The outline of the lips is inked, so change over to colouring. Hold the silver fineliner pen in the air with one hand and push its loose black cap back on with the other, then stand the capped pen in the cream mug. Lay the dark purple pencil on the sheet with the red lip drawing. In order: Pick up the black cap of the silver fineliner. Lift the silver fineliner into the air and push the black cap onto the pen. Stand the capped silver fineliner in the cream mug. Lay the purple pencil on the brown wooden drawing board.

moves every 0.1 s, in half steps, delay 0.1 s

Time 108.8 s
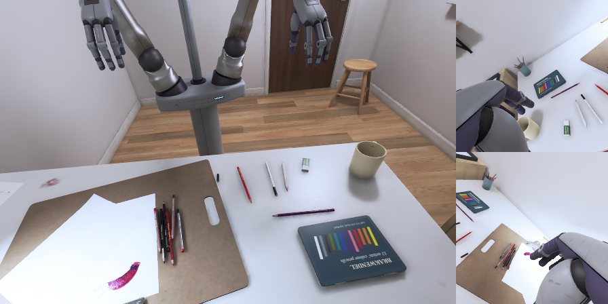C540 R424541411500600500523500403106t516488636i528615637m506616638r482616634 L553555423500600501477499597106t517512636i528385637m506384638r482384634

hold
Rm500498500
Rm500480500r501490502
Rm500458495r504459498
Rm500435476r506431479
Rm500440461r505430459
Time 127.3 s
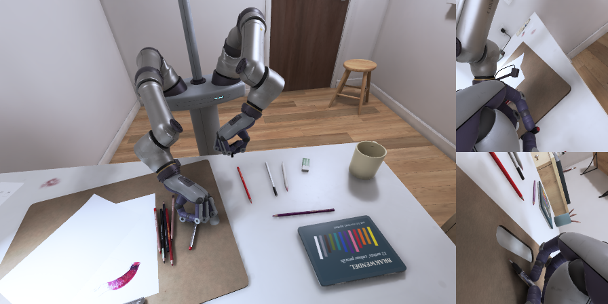C540 R468636336495584446595487472000t517540613i524559614m505536599r489530589 L496620389500598481597505526000t517459613i524441614m506468579r489472571

Rt500499499i500501500m500500499
Rt500501498i500500499m500499496r500499496
Rm500498495r500498495
Ri500498500m500498495r500498495
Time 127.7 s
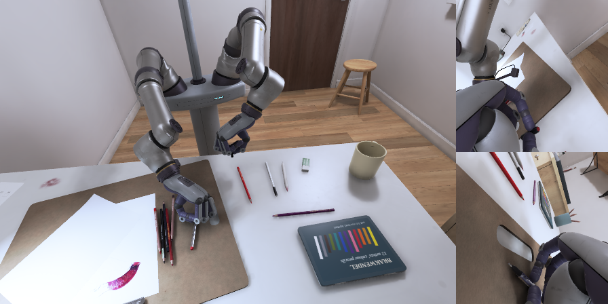C540 R468636336495584446595487472000t517540613i524559613m505535596r489529586 L496620389500598481597505526000t517459613i524441614m505468579r489472571

Rm500498495r500499495
Rm500499495
R500502500t500502499r500500497
Rm500500497r500500497
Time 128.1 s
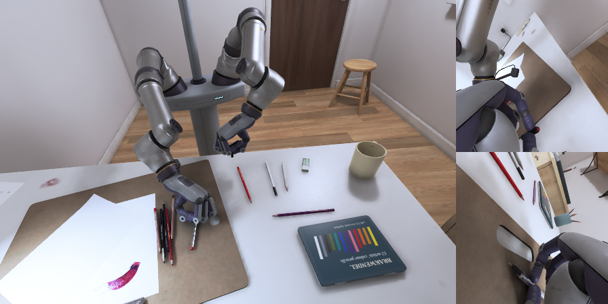C540 R468636336495584446595487472000t517540613i524559613m505534591r489529581 L496620389500598481597505526000t517459613i524441614m506468579r489472571

R500502502502500500500
R500502508506500499500m500499498r500500498
R500504518511500498500r500500498
R501504533518502500500
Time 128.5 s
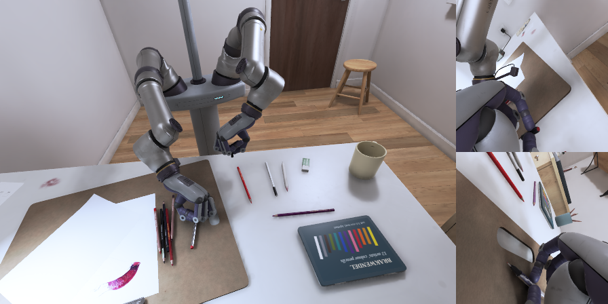C540 R468636338495586449595488471000t517540613i524559614m506533588r489529578 L496620389500598481597505526000t517459613i524441614m506468579r489472571

R502504546529502500500
R503504550533502501500
R503504550533502501500
R503504552531500501500
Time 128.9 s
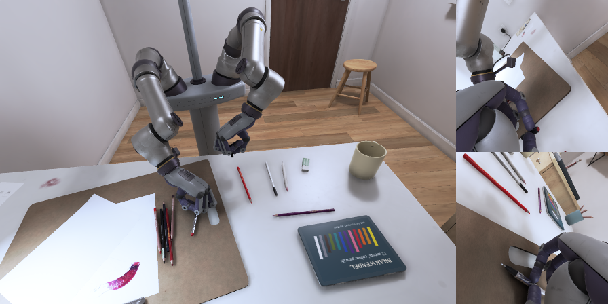C540 R468636349495595470595495468000t517541613i524558613m505533587r489529577 L496620389500598481597505526000t517459613i524441614m506468579r489472571

R501504549531500501500
R502504544527500500500
R503506533521502499500
R501506521
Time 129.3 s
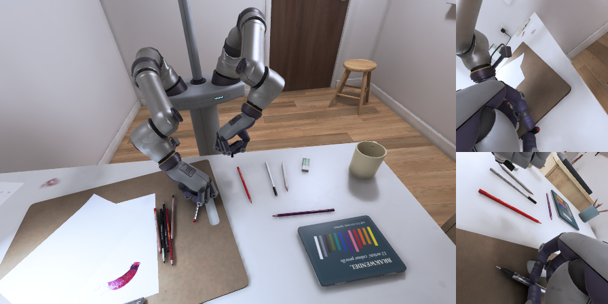C540 R468637358495599486594500467000t517541613i524558613m506533587r489529577 L496620389500598481597505526000t517459613i524441614m505468579r489472571

R500504508504500501500
hold
hold
Rt501502498 L498486508501502506500
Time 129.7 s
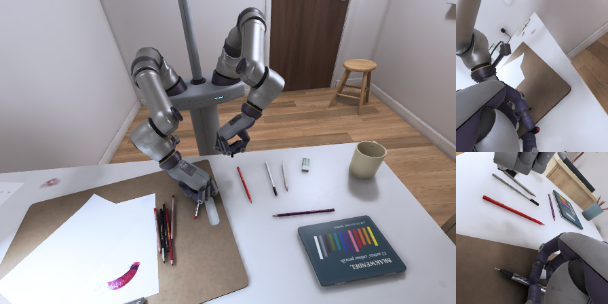C540 R469637360495599490594501467000t517541613i524558613m506533587r489529577 L496620389500598481597505526000t517459613i524441614m506468579r489472571

Rt501505496i500496498m500500499r500500499 L498472516499502512500
R500496498t501508495i499494496m500500496r500500497 L499458524500504518500
R500488498m500499495r500500495 L497450532499506524500
R500468498500500500500t501507496i499495497m500499495r500500495 L498444534500506527500i500503498
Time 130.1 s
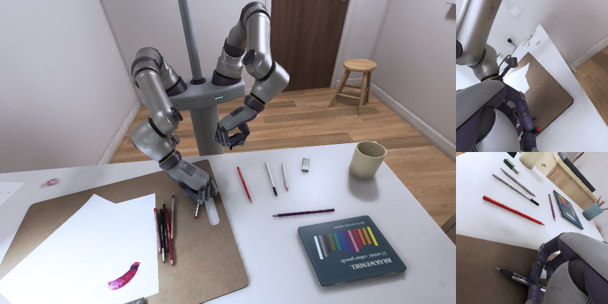C540 R469636360495599490594502467000t517541613i524558613m505533584r489529575 L495611394486597481596518523000t517459613i524441614m505468579r489472571

R500448500500500498500t501504497i500497499m500499495r500499496 L496444534500504527500t501495496i500504497
R502426509498500491500t501503498i500498500m500500496 L494444534500506527500t501494496i500505497
R505412522497500485500 L496444534500506529500t501493495r500500499
R509408533495502476500t501504497i500497499 L496444534500506529500t501492495i500506497
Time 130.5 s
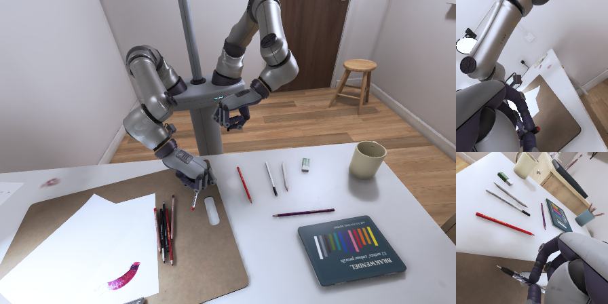C540 R469621362501599489594496467000t517541613i524559614m505532579r489528571 L493599402466592481591537519000t517459613i524442613m506468579r489472571

R513414542494502470500t500503497 L498444534500506527500t501491494
R513420544493502466500t500504497i500496498 L496446534500506527500
R513420544493502466500t500505496 L496448534500506527500
R513422544493502466500t501506496i500495497 L494446534500506527500
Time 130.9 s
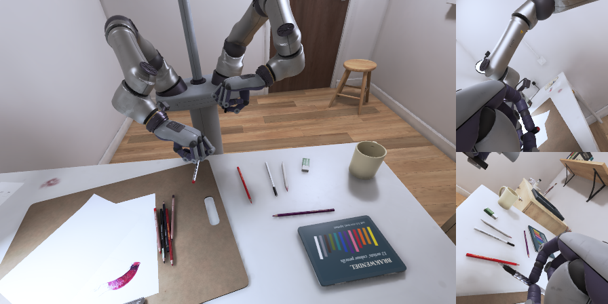C540 R473603372524596483590472466000t517541613i524558614m505532579r489528571 L492586409448583482582555515000t517459613i524442613m505468579r489472570

R512422546493502466500t501507495i500494496 L494446534500506527500
R513422544493502466500 L495448532500506527500
R515422544493500466500t501508495i500493496 L495448532500506527500
R515424544494500464500 L494448534500506527500
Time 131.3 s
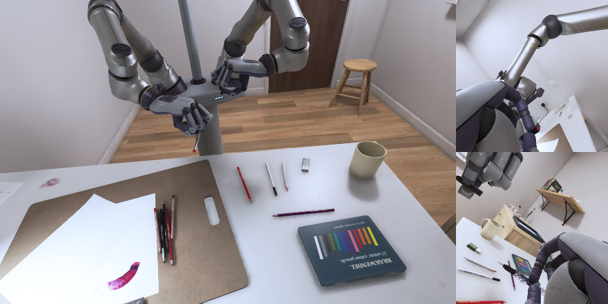C540 R477585381546586477579448467000t518541613i524558614m505532579r489528571 L490573417432571485570570511000t517459613i524442613m506468579r489472570

R515422544494500464500 L496448534500506527500
R515422544493500466500 L494446534498506526500
R515424544493500466500 L494448534498506526500
R515426544496502464500 L495448532500506527500
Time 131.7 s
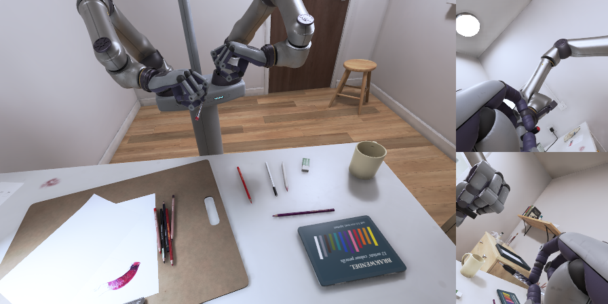C540 R481567391566570472563428470000t518541613i524558614m506532579r489528571 L488561424418556487556583508000t517459613i524442613m506468579r489472570

R515426542495502466500 L493450529500506527500
R515430540493500468500 L492452519499504524500
R512440536494500472500 L491460502499504520500t501492494
R510452529495500476500 L491476486t501493495i500504498
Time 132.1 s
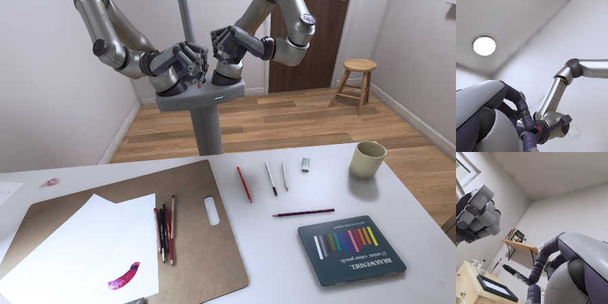C540 R485552400579551467544415472000t518541613i524558614m506532579r489528571 L486550428409541489540591506000t517459613i524442613m506468579r489472570

R508466520498500483500t500507495i499495496m500500499 L491490477501502504500t500495496i500502500m500500499
R506484510i499494496 L496498483t500496496
R501494504499498496500t500505496i500496497
R500500500t500503497i500498499
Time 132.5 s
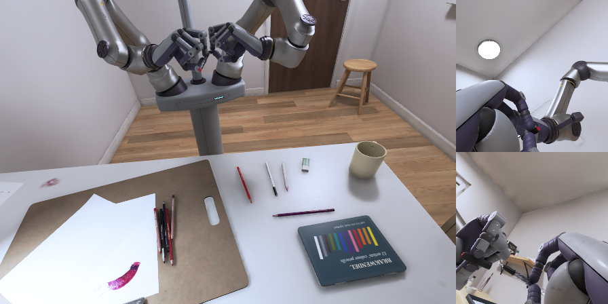C540 R486546402583544467537411474000t517541613i524558614m506532578r489528571 L485548425409539491539592506000t517459613i524442614m505468578r489472570

hold
Rt500504497i500497498m500500501 L500500500500498500500t500495496i500503499m500500501
Rt501506496i500495497 L498496500504494499500t501493495i500505497r500500501
L498492502511492498500
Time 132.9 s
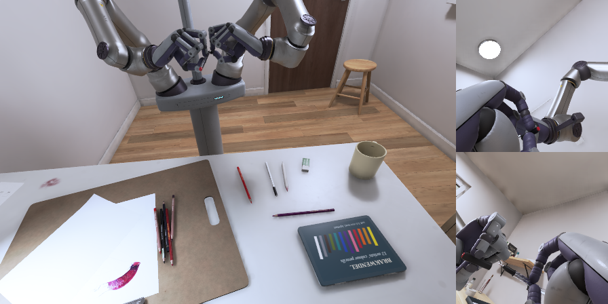C540 R486547402584544467537411474000t517541613i524558614m505532579r489528571 L485548425409540489539592508000t517459613i524442614m505468579r489472570

Rt501507495i500494496 L495490503513490499500
L495490503511490498500
L498494500506494499500
L499498494
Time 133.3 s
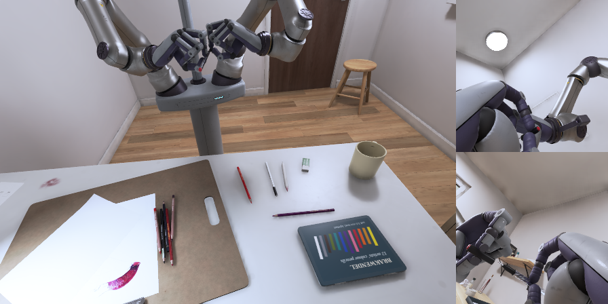C540 R486547402584544467537411474000t517541613i524558613m506532579r489528571 L484546425410541487539590518000t517459613i524442613m506468579r489472571

L498500489
L499500487
L499500487
L499500485
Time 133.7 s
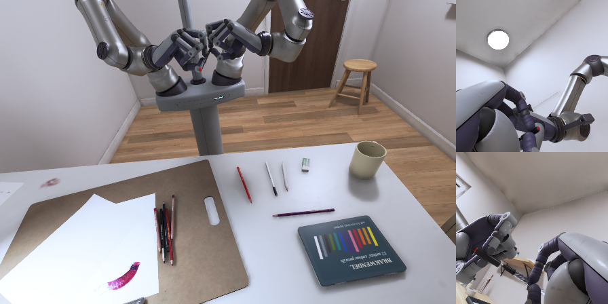C540 R486547402584544467537411474000t517541613i524558613m506532579r489528571 L484546423410541487539590518000t517459613i524442613m505468579r489472571

L497500485
L497500485
L499500487
L499500487
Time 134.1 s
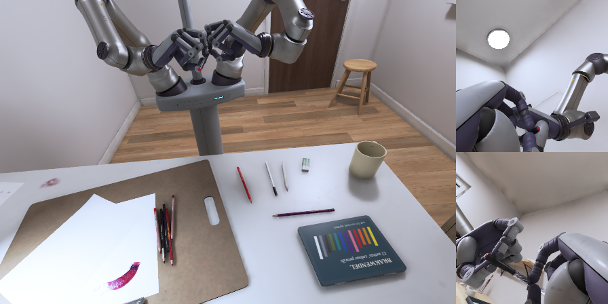C540 R486547402584544467537411474000t517541613i524558613m505532579r489528571 L484546420410541487539590518000t517459613i524442613m506468579r489472571

L499500487
L498502489
L500500492
L499500494
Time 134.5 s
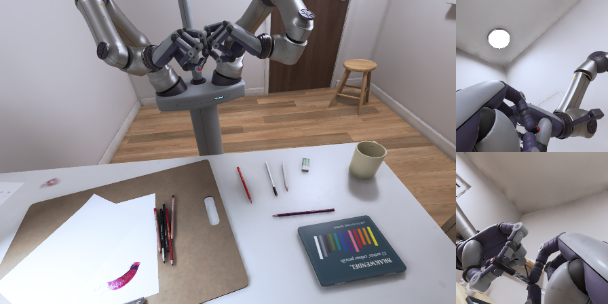C540 R486547402583544467537411474000t517541613i524558613m506532579r489528571 L483547418410541487539590518000t518459613i524442613m505468579r489472571

Rt501509494i499492496m500500499 L499500494t500491493i500506497r500500499
Rt501510494i499491495 Lt500489492i499507496
Rt502512492i499490493 Lt500488491i499509495
Rt502514491i499489492 Lt501486490i499510494
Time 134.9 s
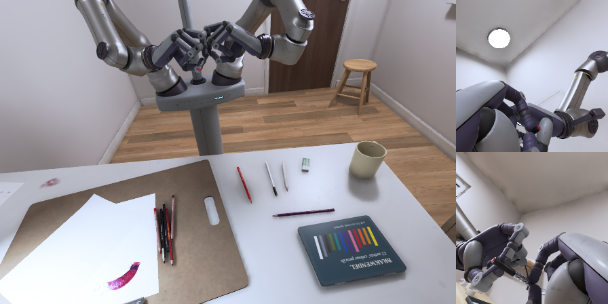C540 R486547402584544467537411474000t516541613i524558614m506532578r489528571 L483547417410541487539590518000t517459613i524442613m506468579r489472570

Rt503515490i499487491 Lt501485489i499511493
Ri499487490 Li499511492
Rt504518488i499485488 Lt502482486i499513490
Rt504520486i499483486 L501500496t503480485i499515489
